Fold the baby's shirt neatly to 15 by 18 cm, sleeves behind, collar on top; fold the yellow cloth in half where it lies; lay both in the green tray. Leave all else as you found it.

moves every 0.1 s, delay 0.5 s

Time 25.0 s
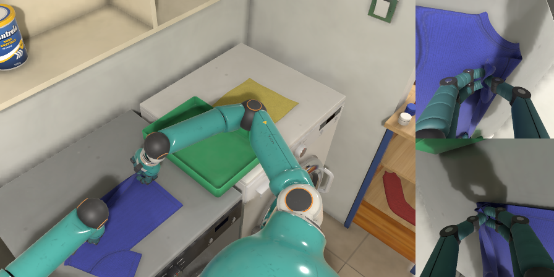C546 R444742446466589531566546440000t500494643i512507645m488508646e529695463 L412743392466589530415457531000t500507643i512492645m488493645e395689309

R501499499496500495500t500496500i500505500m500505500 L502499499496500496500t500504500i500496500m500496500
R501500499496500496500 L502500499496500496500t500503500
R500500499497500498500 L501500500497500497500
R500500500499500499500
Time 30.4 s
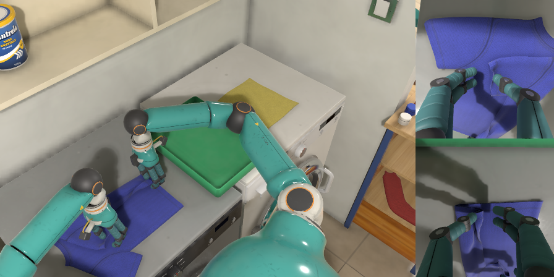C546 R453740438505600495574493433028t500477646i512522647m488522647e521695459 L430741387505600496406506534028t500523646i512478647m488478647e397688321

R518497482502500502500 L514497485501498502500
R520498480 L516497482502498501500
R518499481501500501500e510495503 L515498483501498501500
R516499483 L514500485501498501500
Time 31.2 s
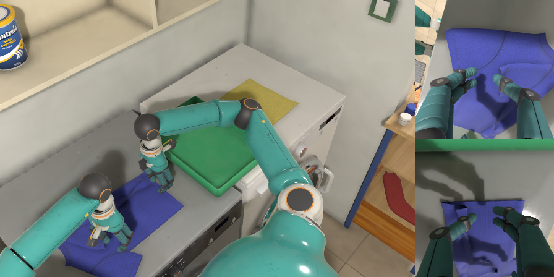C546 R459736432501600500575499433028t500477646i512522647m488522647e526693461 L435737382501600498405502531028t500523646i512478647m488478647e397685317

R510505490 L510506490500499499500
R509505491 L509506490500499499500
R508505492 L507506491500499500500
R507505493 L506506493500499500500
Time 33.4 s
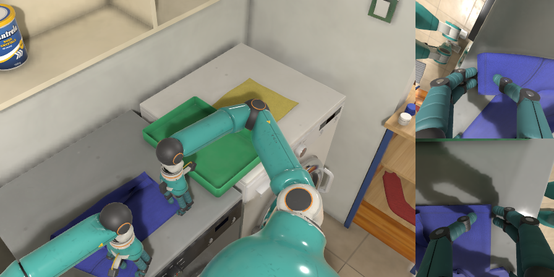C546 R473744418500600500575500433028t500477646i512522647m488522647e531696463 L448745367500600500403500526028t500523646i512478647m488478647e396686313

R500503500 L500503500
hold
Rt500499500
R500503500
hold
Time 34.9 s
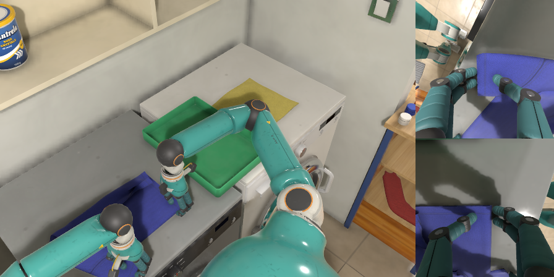C546 R473745418499600500575501433028t500477645i512522647m488522647e532696463 L448746367500600500403500526027t500523645i512478647m488478647e396687313

R497501502t500505499i500495499m500495499 L497501501i500504500m500505500
R497502502t500504499i500495499m500495499 L497502501t500497500i500504500
R498502502t500504499i500495499m500495499 L497503501t500496499i500505499m500504499
R498502503t500504499i500495499m500495499 L496503501t500495499i500505499m500505499
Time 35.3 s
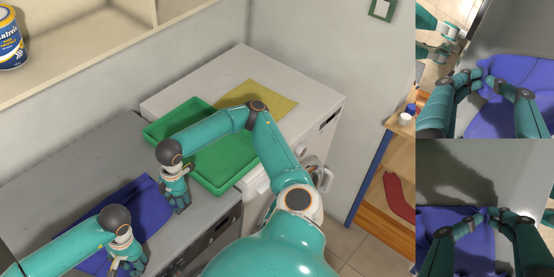C546 R472746418500600500575500433004t500490641i512511644m488511644e531696463 L447746368500600500403500526001t500508641i512490643m488490643e396687313

R497502503t500505499i500495499 L496502501
R497503503i500494498m500494498 L496503501
R497503503t500505498 L496503501t500494498i500506498m500506498
R497503503t500505498i500493498m500493498 L496503500
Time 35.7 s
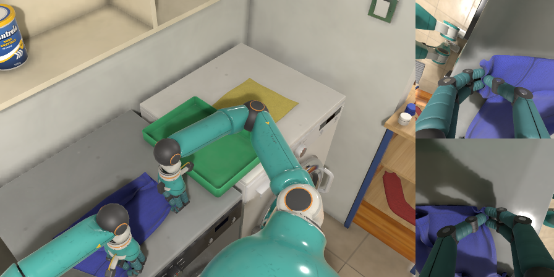C546 R471746419500600500575500434000t500494641i512508643m488507643e531697463 L446746368500600500403500526000t500506641i512492643m488493644e396688312

L497503500i500507498
Rt500506498
Lm500507498
R499502501 L499502500
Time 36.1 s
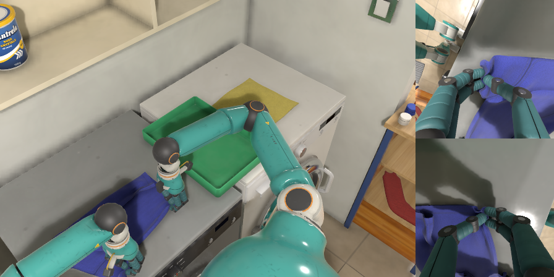C546 R471746420500600500575500433000t500495641i512508644m488507644e531697463 L445746368500600500403500526000t500506641i512492644m488493644e396688312

Ri500493497m500493497 Lt500493498
Rt500507497 Lt500493497i500507498m500507497
Ri500492497 L499503500i500508498
Lt500493497m500508497
L499502500i500508497
R500500500500501500500m500492497 L499498500t500492497
R500498501500501499500 L498494501499500501500i500508497
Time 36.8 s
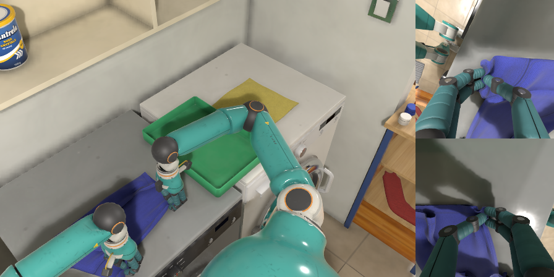C546 R470746420500600500575500433000t500495642i512507645m488507645e530697463 L444746369500600500403500526000t500506642i512492645m488493645e395688311

R499497501 L498492501499501500500
R499496500 L499491502500502499500t500491496i500509497m500509496
R499496500499500499500 L497490503500502499500
R499496501i500492497 L496490504499503499500
R498496502498500498500 L494490505498504499500i500509496
R498495502498500498500t500508497 L493489506498505498500
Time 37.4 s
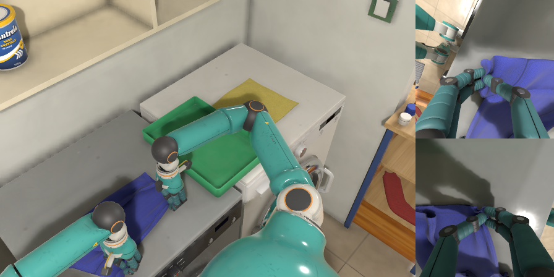C546 R470745420500600500574500433000t500494642i512507645m488507645e530697463 L443745369500600499403500526000t500506643i512493645m488494645e396687311

R497495503498500497500 L491489508498507497500
R497496503497500497500m500492497 L490490509497508496500
R496496504496500496500i500491496 L488490511497509496500
R496496504496500496500t500509496 L486491512497510495500
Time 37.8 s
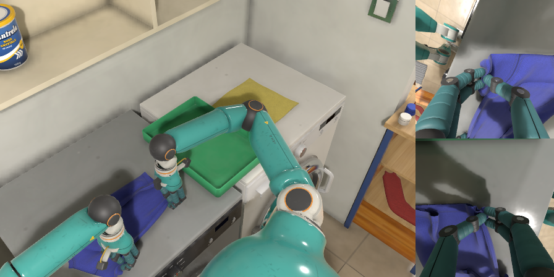C546 R470744421501600499574498433000t500494642i512507645m488506645e530696463 L442741370501600499404501528000t500506643i512493646m488494645e396686311

R495497504496500496500 L485492513496511494500
R495497505495500495500m500491496 L484494514496512494500
R495498506495500494500e493496497 L483495516497512494500
R495498505495500495500e493493497 L482497516497512493500e503501515
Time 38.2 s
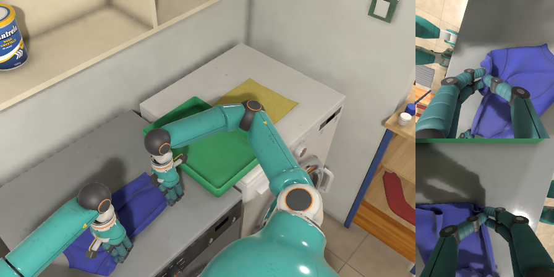C546 R468742422505600496574493433000t500495643i512507645m488506645e528696462 L439736373505600495407506537000t500506643i512493646m488494645e396685313

R495499505495500495500e493495497 L482498516497513493500e504498515
R495500505495500495500e492496496 L482499516498513493500e506495515
R495500505495500495500e492497496 L483501515498512492500e507493516
R495501505496500495500e491497496 L484503514498511493500e507495518
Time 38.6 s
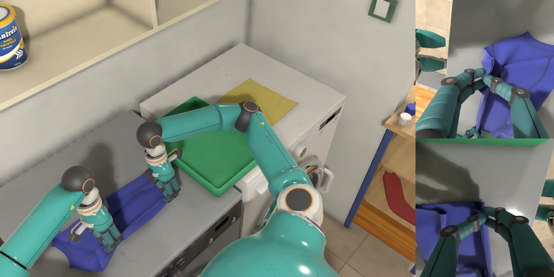C546 R466740424513598488573483434000t500495643i512507645m488506645e525696461 L432732379513598488417518553000t500506643i512493646m488494645e397686317

R495501505496500495500e491497496 L485504513499511493500e507496518
R496501504496500496500e492496496 L486505512500510494500e507496516
R497503504497500496500e494497497 L488506511500508495500e507496515
R497502503497500497500e494497497 L490507510499507495500e508497515
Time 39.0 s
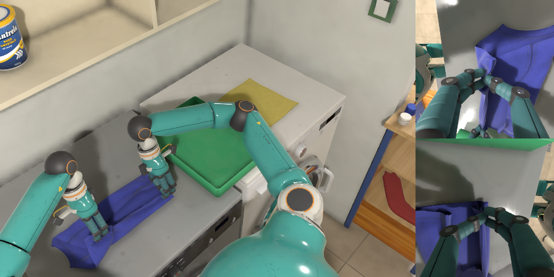C546 R465739425520596482571473435000t500495643i512507645m488506645e522694460 L425731385520596481429528565000t500506643i512493646m488494645e399686324

R497502502497500498500 L491507508499506496500e507500514
R498502503498500498500e496497497 L492507506500505497500e505503511
R499503502499500498500 L494508505500503497500e504503508
R498503501 L496508504500502498500e503503506
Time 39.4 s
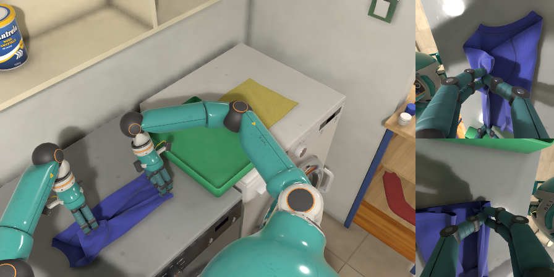C546 R463739428528593475569463437000t500495643i512507645m488506645e519692458 L418733391528593474445537575000t500506643i512493646m488494645e402684332

R499502501499500499500 L497506503500502499500e502503505
R499501501 L498506501e501501502
R500503500 L499506501500501500500e500504501
R500502500 L499504501e500504501
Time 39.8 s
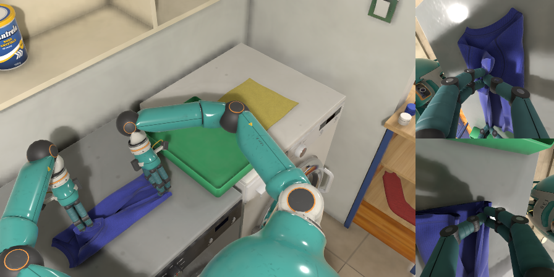C546 R461740429532590471567457439000t500495643i512507645m488506645e516691457 L413736395532590470457542580000t500506643i512493646m488494645e405684338

L500502500e500500499
hold
hold
L500501500
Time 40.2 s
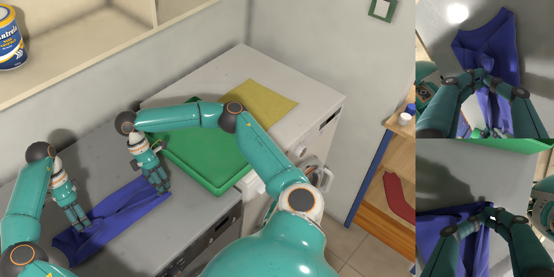C546 R461741429534589470566455440000t500495643i512507645m488506645e515692456 L412739396533589469460543581000t500506643i512493646m488494645e406685340

hold
hold
hold
hold
